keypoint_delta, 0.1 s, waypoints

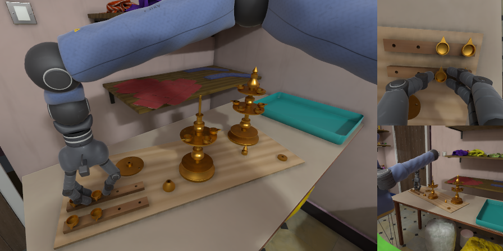R -259 435 375, 0 100 -1, -92 0 -39, 28, tips 0 -26 177, 15 25 178, -15 25 178. Camera 478, 1 49 87, 100 -2 0

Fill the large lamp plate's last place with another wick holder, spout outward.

R500500500494500498506500503t500504500i500495500m500496500
